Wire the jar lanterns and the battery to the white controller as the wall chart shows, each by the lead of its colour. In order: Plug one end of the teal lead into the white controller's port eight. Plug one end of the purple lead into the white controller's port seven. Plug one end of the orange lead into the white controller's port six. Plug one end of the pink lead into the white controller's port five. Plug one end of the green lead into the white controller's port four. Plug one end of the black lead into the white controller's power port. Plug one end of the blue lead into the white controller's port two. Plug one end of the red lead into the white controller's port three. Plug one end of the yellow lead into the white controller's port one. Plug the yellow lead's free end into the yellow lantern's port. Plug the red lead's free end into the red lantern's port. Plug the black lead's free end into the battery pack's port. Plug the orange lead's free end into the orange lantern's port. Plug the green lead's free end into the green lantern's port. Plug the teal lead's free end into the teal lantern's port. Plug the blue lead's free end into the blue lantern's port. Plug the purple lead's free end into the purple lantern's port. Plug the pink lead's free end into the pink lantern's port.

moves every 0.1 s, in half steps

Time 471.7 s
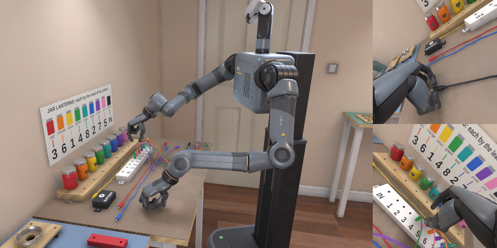C518 R437621554495600503400495502013t524525624i525566624m506544575r487540566e510576632 L471656460500600500599500515005t517469607i525438609m506456575r487460567e584602464

L500512500
L500510500
L500506500
hold
Lt500501501
hold
Li500499501
Lt500499501i500501501
Lt500496501i500504501
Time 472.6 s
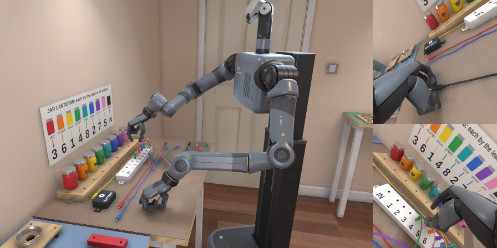C518 R437621554495600503400495502013t524525624i525566624m506544575r487540566e510576632 L471657460500600500599500515005t517469607i525438609m506456575r487460567e584602464

Li500505500
Lt500496500i500505500
Lt500502500i500501500
Lt500499499i500502499m500500499r500500499
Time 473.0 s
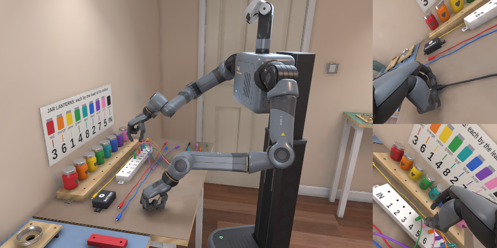C518 R437621554495600503400495502013t524525624i525566624m506544575r487540566e510576632 L471657460500600500599500515001t517466608i525442609m506456575r487460567e584602464

Lt501497498i500504497m500500497r500500497
Li500503498
Lt501496499i500504499m500500497r500500497
Lm500500497r500500497
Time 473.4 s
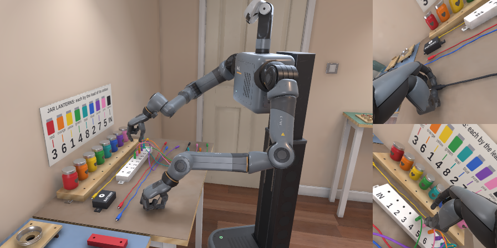C518 R437621554495600503400495502013t524525624i525566624m506544575r487540566e510576632 L471658460500600500599500515000t517466606i525443608m506456572r487460564e584602464

Lm500500497r500500497
hold
Lt501496499m500500497r500500497
hold
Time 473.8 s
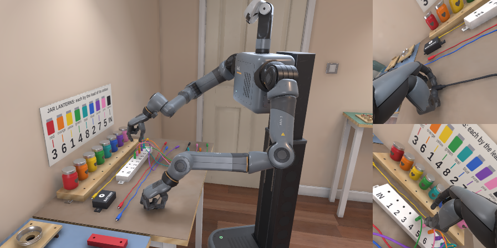C518 R437621554495600503400495502013t524525624i525566624m506544575r487540566e510576632 L471658460500600500599500515000t517466607i525443609m506456569r487460561e584602464

hold
L502488500t501495498i500505498m500500497r500499498
R501498496 L502468502t501493498i500507497
R511490481490500501500 L499444504t501493497m500500497
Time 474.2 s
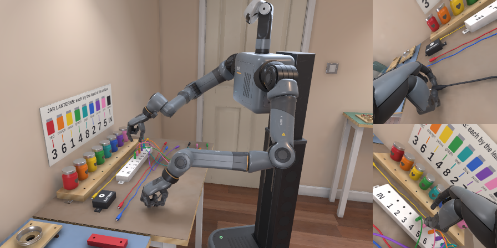C518 R437621554495600502400495502013t524525624i525566624m506544575r487540566e510576632 L471653460500600500599500515000t517466607i525444609m506456565r487459558e584602464

R523482463480498501500 L499432508502500498500t501492497m500499498r500499499
R536478447471498502500 L500424516508498499500i499507496
R542472433467498501500 L499424522514494498500r500499499
R545474428464498501500 L496436526523492497500r500499499
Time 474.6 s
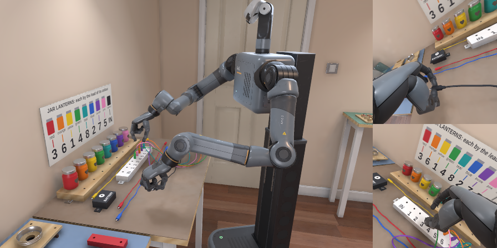C518 R445616541494598481400494501013t524525624i525566624m506544575r487540566e512579631 L470637464500600507598498518000t516465607i525444609m506455563r487458557e583600462

R545476426462498501500e517526492 L496448530529490496500
R545478426461498503500e520526489 L497460536533490497500
R547480424461498503500e523532483 L496466542533490497500
R549484422461498503500e527536478 L495474548533488497500
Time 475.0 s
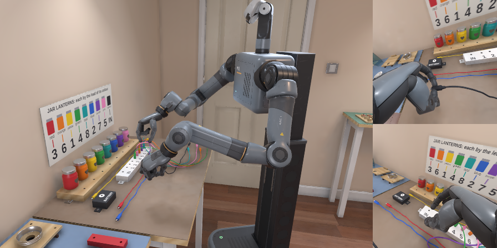C518 R455611523493588454400493502013t524525624i525566624m506544575r487540566e517586629 L469629473501595531597491524000t516465607i525444609m506455563r486457556e581601464

R547490424464498501500 L495482550533488497500
R545496428465498501500 L495490552533490497500
R544506433467498501500 L496496554533490497500
R538520449473498502500 L496498556533488497500
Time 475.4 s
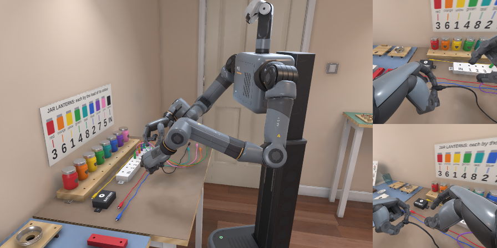C518 R464610507494574433400493502013t524525624i525566624m506544575r487540566e524594622 L468626486500585553594482529000t516465607i525444609m506455563r486457556e579604470

R527528465482498501500 L496500554533488497500
R516534486 L497500548529490498500
R506532501e514508504 L496500540525492497500
R501522504e505502507 L496500528516494498500
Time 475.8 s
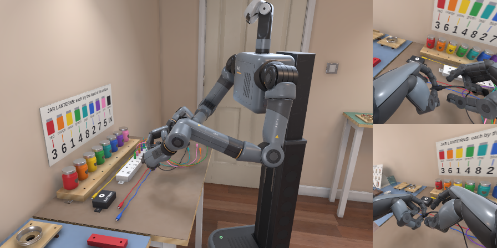C518 R467617505494571429400493502013t524525624i525566624m506544575r487540566e530598621 L467626496497572569591474532000t516465607i525444609m506455563r486457556e579607477

R499510504 L498502516510496499500
L501500508
R500500500
hold
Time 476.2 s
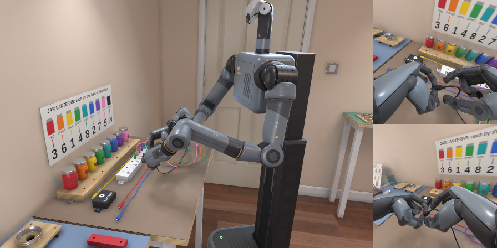C518 R467618505494571429400493502013t524525624i525566624m506544575r487540566e530598621 L467626497496570571591473532000t516465607i525444609m506455563r486457556e579607479

hold
hold
hold
R503500492502502502500
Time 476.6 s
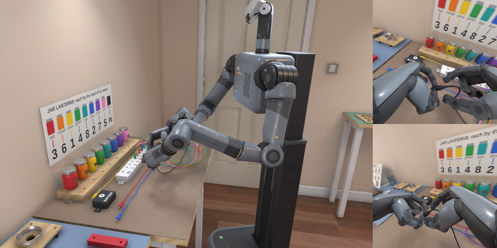C518 R467618505493571430400493502013t524525624i525566624m506544575r487540566e530598621 L467626498496570571591473532000t516465607i525444609m506455563r486457556e579607479

R504502486504504503500
R502502486504502503500
R501502490502502502500
R501502494
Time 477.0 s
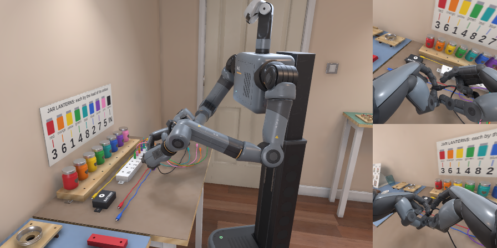C518 R467618503491572431400491504013t524526624i525566624m506544575r487540566e530599618 L467626497496570571591473532000t515465607i525444609m506455563r486457556e579607479

L500500502
Lt504493497
hold
Rt501502500i500498500
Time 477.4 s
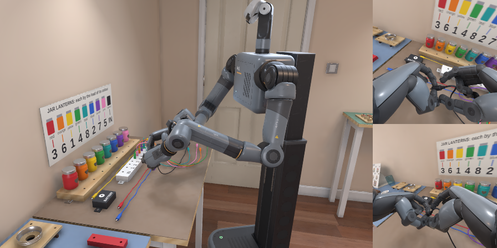C518 R467618502491572431400491504012t523526624i525566624m506544575r487540566e530599618 L467626497496570571591473532000t516465607i525444609m506455563r486457556e579607479

Rt500509499i500494498
Rt500511498
Rt500511498i499494498
Rt501510498i500494498
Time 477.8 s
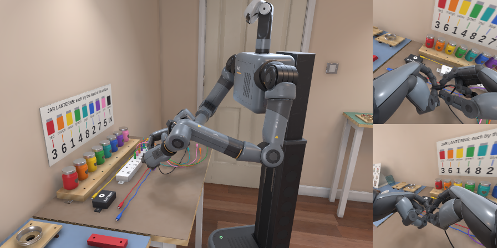C518 R467618502491572431400491504000t524537622i525560623m506544575r487540566e530599618 L467626497496570571591473532000t517465607i525444609m506455563r486457556e579607479

Rt501509498
Rt501509498i499494498
Rt502511497
Rt502511496
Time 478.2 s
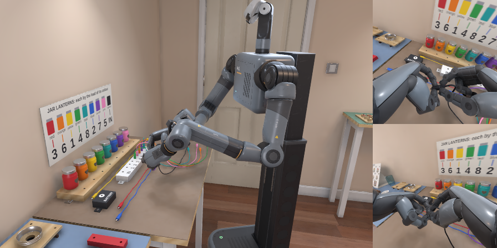C518 R467618502491572431400491504000t524541622i525560623m506544575r487540566e530599618 L467626497496570571591473532000t517465607i525444609m506455563r486457556e579607479

hold
Rt501509496
hold
Ri499493497
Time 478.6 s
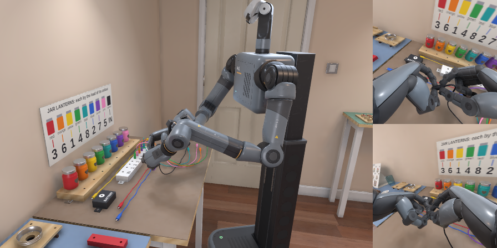C518 R467618502491572431400491504000t524541622i525560623m506544575r487540566e530599618 L467626497496570571591473532000t517465607i525444609m506455563r486457556e579607479

hold
hold
Lt502496499i500505498
Lt500499500i500501500
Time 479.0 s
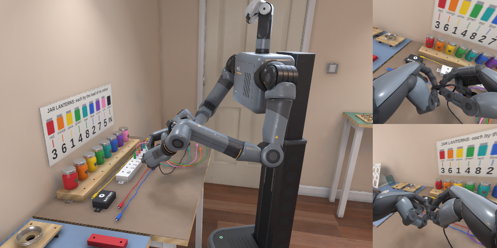C518 R467618502491572431400491504000t524541622i525560622m506544575r487540566e530599618 L467626497496570571591473532000t517465607i525444609m506455563r486457556e579607479

Lt500501500i500499500
Lt500502499i500499499
Lt500502499i500498499
Lt500503500i500498500
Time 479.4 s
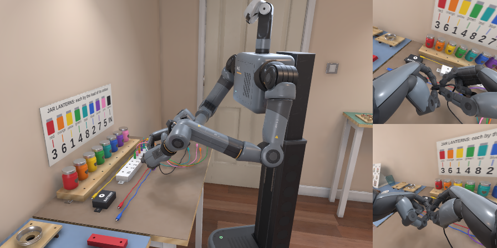C518 R467618502491572431400491504000t524541622i525560622m506544575r487540566e530599618 L467626497496571571591473532002t516467607i525441609m506455563r486457556e579607479

Lt500505501i500495500m500501503r500501503
Lt501503501i501495500m500500506r500501505
Lm500499507r500501505
Li500499500m500500506r500501505
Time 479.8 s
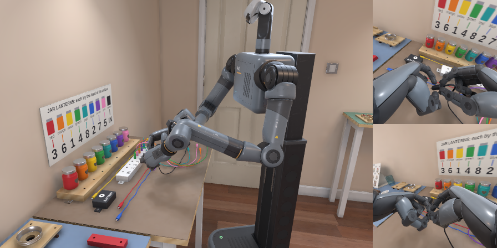C518 R467618502491572431400491504000t524541622i525560622m506544575r487540566e530599618 L467626497496571571591473532008t517470608i526436609m506455569r487458561e579607479

Lm500500505r500501505
Lm500501504r500501505
hold
hold
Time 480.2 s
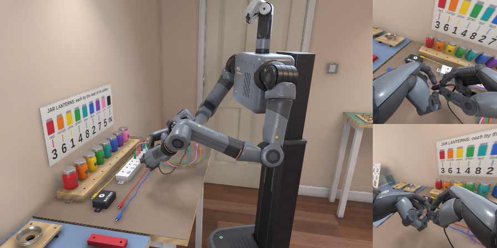C518 R467618502491572431400491504000t524541622i525560622m506544575r487540566e530599618 L467626497496571571591473532008t517471608i525436609m506456574r487460566e579607479

L501498494m500500501
L501494478
L498490457
L491488436496502499500
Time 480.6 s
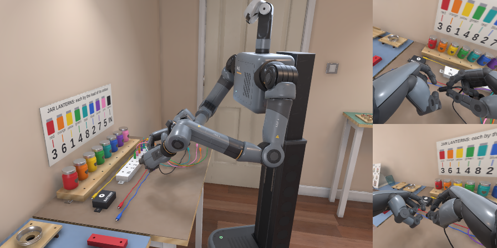C518 R467618502491572431400491504000t524541622i525560622m506544575r487540566e530599618 L467625491496571571591473532008t517471608i525437609m506456575r487460566e579606477

R496494501504500501500 L483488423488504500500
R483482506512500500500 L476492416475508503500
R468472512520500499500 L468496415469510504500
R451470519529502498500 L461500416465510503500
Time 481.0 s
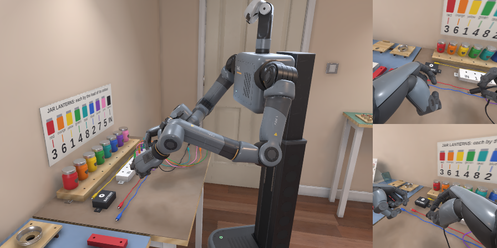C518 R463615504491579439400491503000t524542622i525560622m506544575r487540566e526596617 L461624472499582557593480530008t517471608i525437609m506456575r487460566e572602467

R436474523533502497500e436452483 L457506419465508503500
R428482526535502497500e436448481 L455512421465510503500
R425492528537502497500 L452518425463510503500
R427502528537502497500 L452522427463510503500
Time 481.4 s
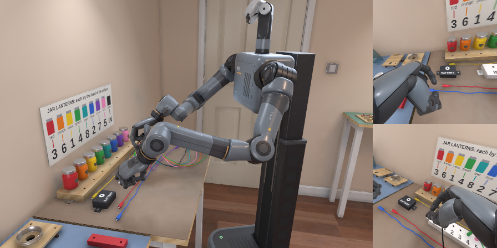C518 R447612511492592462400493503000t524542622i525560622m506544575r487540566e513586612 L451627455501594533596489527008t517471608i525437609m506456575r487460567e563594460

R430512526537500497500 L453530433465510503500
R432524525537500497500 L454538437465508503500
R436534523536502499500 L457544447467508503500
R449542517533502499500 L467546463473508504500
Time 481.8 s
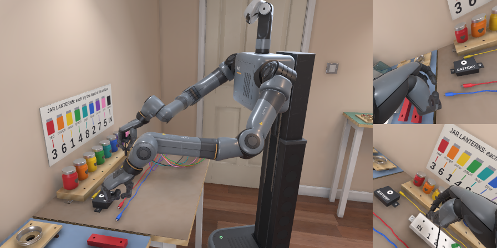C518 R433619517494599488400494501000t524542622i525560622m506544575r487540566e506578604 L442636441502599510598496522008t517471608i525437609m506456575r487460567e553588458

R462548513528502500500 L479542477479506503500
R477544509520502501500 L491534491483504504500
R489538507510500499500e499494478 L496524499490502503500
R495532503504500501500e501498490
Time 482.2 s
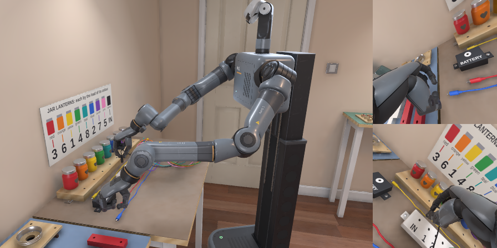C518 R429628519495600501400495501000t524542622i525560622m506544575r487540566e505575596 L440642438500600500598499519008t517471608i525437609m506456575r487460567e551588460

R498524502 L499502504
R500514500
hold
hold
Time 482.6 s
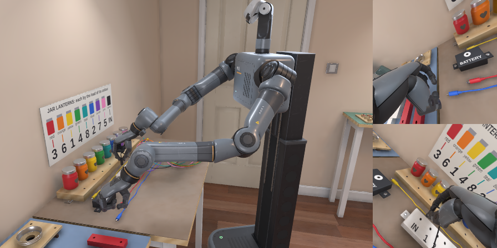C518 R428631519494600501400494502000t524542622i525560622m506544575r487540566e505576595 L440642438500600500598500519008t517471608i525437609m506456575r487460567e551588460

hold
hold
hold
hold
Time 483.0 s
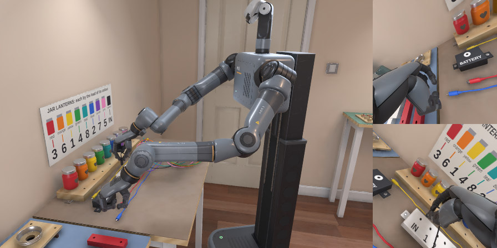C518 R428631519494600501400494502000t524542622i525560622m506544575r487540566e505576595 L440642438500600500598500519008t517471608i525437609m506456575r487460567e551588460

R504508499494500499500
R506518499488500496500
R504520501488500496500
R502518502490500499500
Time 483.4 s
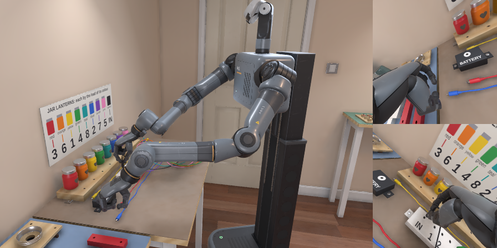C518 R429634518496600494400496502000t524542622i525560622m506544575r487540566e506577596 L440642438500600500598500519008t517471608i525437609m506456575r487460567e551588460

R500514502
R498510502498498500500
R496508501
R495508503500500500500
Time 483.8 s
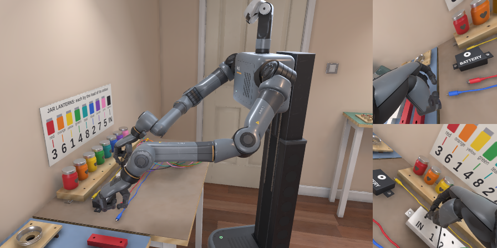C518 R428636519497600492400497501000t524542622i525560622m506544575r487540566e507578597 L440642438500600500598500519008t517471608i525437609m506456575r487460567e551588460

R498506502
R500506502
R502510502
R502512502
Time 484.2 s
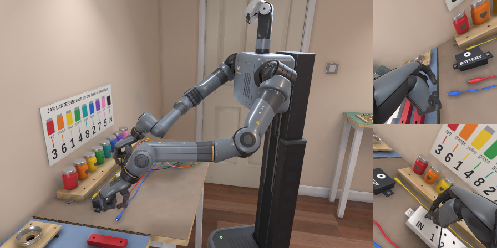C518 R428637519496600492400496501000t524542622i525560622m506544575r487540566e507579597 L440642438500600500598500519008t517471608i525437609m506456575r487460567e551588460

R502514502
R501516504
R500514502
hold
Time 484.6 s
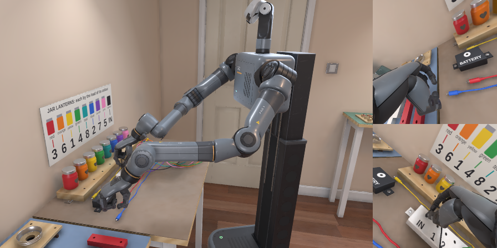C518 R428638519496600492400496501000t525542621i525561622m506544575r487540566e508579597 L440642438500600500598500519008t517471608i525437609m506456575r487460567e551588460

R500510502
Rt500508497
hold
Rt499508497
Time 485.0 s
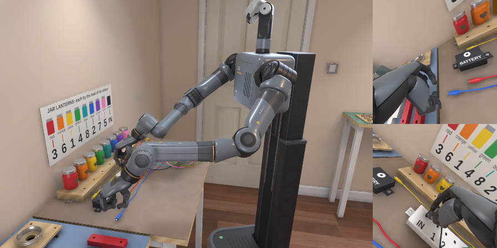C518 R428638519496600492400496501000t525542621i525561622m506544575r487540566e508579597 L440642438500600500598500519008t517471608i525437609m506456575r487460567e551588460

R501512504
R501514506
R501520506
R499524504
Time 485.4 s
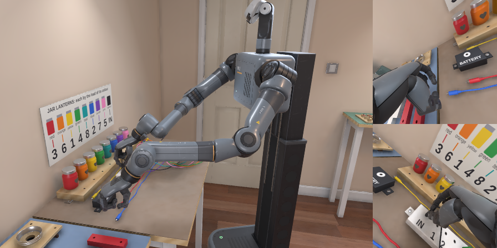C518 R429639519496600491400496501000t524543621i525561622m506544575r487540566e508580597 L440642439500600500598500519008t517471608i525437609m506456575r487460567e551588460

R500526502
R500526502
R499522504
R499518506
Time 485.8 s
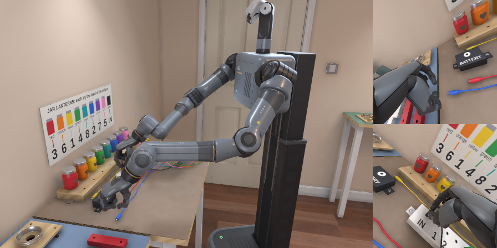C518 R429640519495599491400495501000t524543621i525561622m506544575r487540566e508580596 L440642438500600500598500519008t517471608i525437609m506456575r487460567e551588460

R499508506
R499500506
R499500504
hold
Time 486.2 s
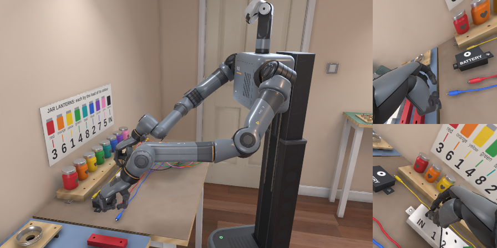C518 R429639519496600492400496501000t524542621i525561622m506544575r487540566e508580597 L440643438500600500598500519008t517471608i525437609m506456575r487460567e551588460

hold
hold
Rt501492502i500503500
Rt504492501
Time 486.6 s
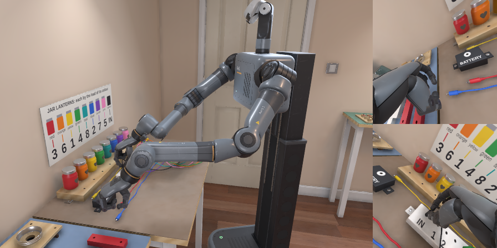C518 R429639520496600492400496501000t524540622i525562622m506544575r487540566e508580597 L440642438500600500598500519008t517471608i525437609m506456575r487460567e551588460

hold
Rt503493501i500503500
Rt499492501i500503500
Rt497491501i500504501
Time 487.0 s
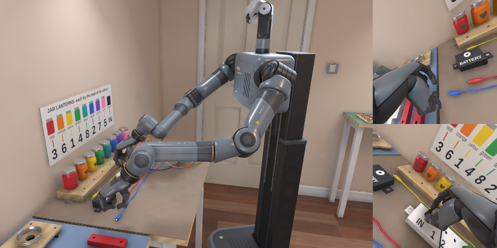C518 R429640520496600492400497501008t527531623i525566622m506544575r487540566e508580597 L440642438500600500598500519008t517471608i525437609m506456575r487460567e551588460

Ri500500501
Ri500498500
Ri500498500
hold
Ri500499501
hold
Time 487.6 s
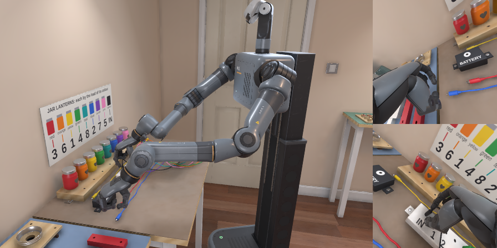C518 R429640520496600492400497501012t525526624i525565623m506544575r487540566e508580597 L440642438500600500598500519008t517471608i525437609m506456575r487460567e551588460

R500496500i500500501 L502504500
R500484500i500502501 L503518508
R498466500 L504536517
R498448502e486484514 L503544519
